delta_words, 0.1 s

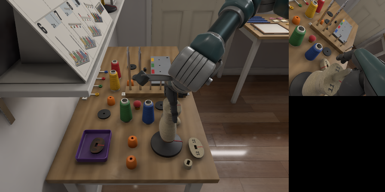R 83 388 427, 5 100 2, -5 -2 100, 96, tips 15 -12 123, 24 105 125, 6 106 126, -10 42 64, -22 39 58. Base. Camera 591, 0 63 77, 100 1 0

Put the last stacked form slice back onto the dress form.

R up 7 near 1t500500500i500500500m500500500r500499501l500500501 B500500500
